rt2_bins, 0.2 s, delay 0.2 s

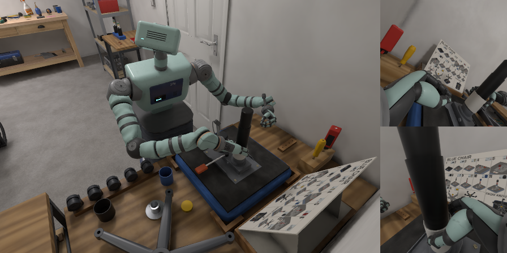R 594 145 195, -27 72 -64, 94 33 -2, 52, tips 13 6 105, 18 71 106, 3 71 105. L 515 360 187, 16 -98 -9, -99 -17 0, 0, tips 12 -35 104, 18 -42 105, 4 -41 105. Base. Camera 1040 -335 839, -68 36 -64, 49 87 -3

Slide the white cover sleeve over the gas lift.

0 128 128 125 128 128 128 137 128 128 128 128 128 128 128 128 128 128 128 128 128 128 128 255 128 128 128 128 128 128 128 128 128 128 128 128
